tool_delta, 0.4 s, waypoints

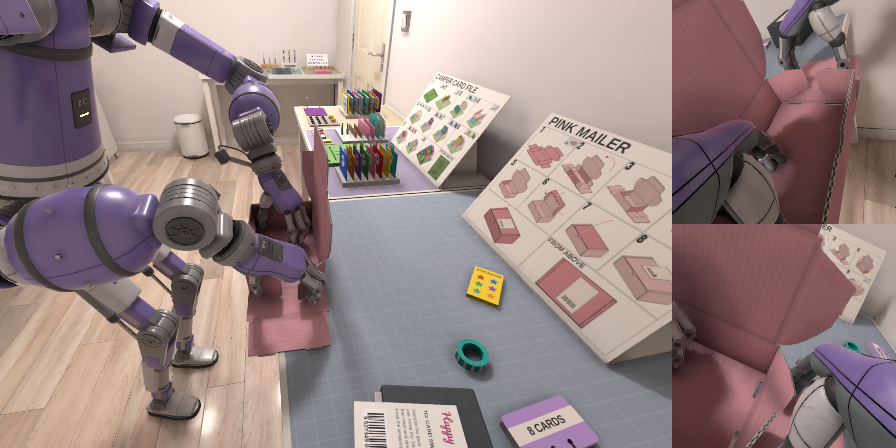R -77 396 382, -2 98 19, 99 0 11, 78, tips 15 1 124, 21 94 125, 4 93 125, -13 94 121. L -120 411 563, -16 99 0, -80 -13 58, 76, tips 15 -1 124, 21 -93 125, 4 -90 124, -12 -94 122. Base. Camera 1214, 2 56 83, 100 -3 0

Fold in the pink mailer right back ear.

R545498510500509499499t500500500i500499500m500500500r500501500 L500501514495501501512t500500500i500500500m502475500r499501500 B500500500
